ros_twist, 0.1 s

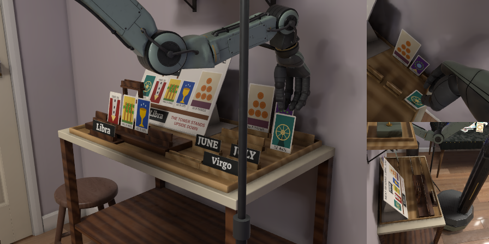R 751 114 977, -15 -8 -99, 85 50 -17, 18, tips 19 38 148, 27 75 150, 5 75 149, -16 75 145. Base. Camera 93 -927 1272, 30 91 -27, 95 -32 -3

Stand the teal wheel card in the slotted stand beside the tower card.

twist: {linear: {x: -0.008, y: 0.002, z: -0.070}, angular: {x: 0.00, y: 0.00, z: 0.00}}
gripper: {position: 0.018}
thumb: {thumb_x: 0.000, thumb_y: 0.000, thumb_z: 0.000}
index: {index_x: 0.000, index_y: 0.000, index_z: 0.000}
middle: {middle_x: 0.000, middle_y: 0.000, middle_z: 0.000}
ring: {ring_x: 0.000, ring_y: 0.000, ring_z: 0.000}
cmd_vel: {linear: {x: 0.000, y: 0.000}, angular: {z: 0.00}}
